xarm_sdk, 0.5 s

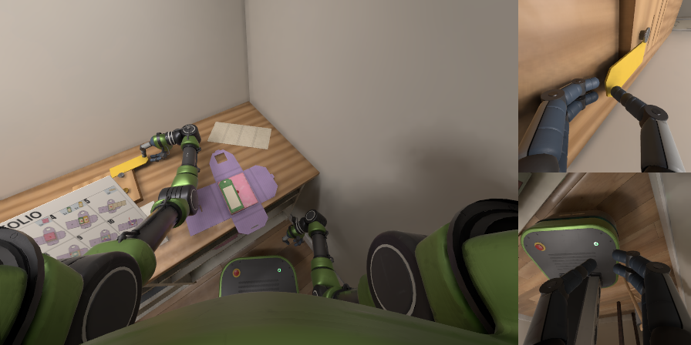R 268 -191 507, -24 6 -97, 1 -100 -6, 22, tips 0 -20 146, 12 19 147, -12 19 147. L 629 485 850, -17 78 -60, -13 59 80, 17, tips 0 18 146, 12 -16 146, -12 -16 146. Base. Camera 102 -4 1500, 53 -3 -85, -6 -100 0
right.set_servo_cartesian([267.9, -190.8, 506.9, -176.3, 14.0, 1.4])
right.set_gripper_position(151)
right.move_thumb(0.0, -20.1, 145.9)
right.move_index(11.5, 19.2, 146.8)
right.move_middle(-11.5, 19.4, 147.2)
left.set_servo_cartesian([629.0, 485.4, 850.0, 127.0, 0.1, -167.6])
left.set_gripper_position(112)
left.move_thumb(0.0, 17.6, 145.6)
left.move_index(11.5, -16.1, 146.2)
left.move_middle(-11.5, -16.1, 146.3)
base.move(0.0, 0.0, 0.0)

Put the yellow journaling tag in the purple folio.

right.set_servo_cartesian([268.0, -190.8, 506.7, -176.3, 14.0, 1.4])
right.set_gripper_position(153)
right.move_thumb(0.0, -20.4, 145.9)
right.move_index(11.5, 19.5, 146.8)
right.move_middle(-11.5, 19.5, 147.1)
left.set_servo_cartesian([620.4, 500.2, 849.0, 127.0, 0.0, -167.6])
left.set_gripper_position(117)
left.move_thumb(0.0, 17.3, 146.0)
left.move_index(11.5, -17.0, 147.2)
left.move_middle(-11.5, -16.7, 146.8)
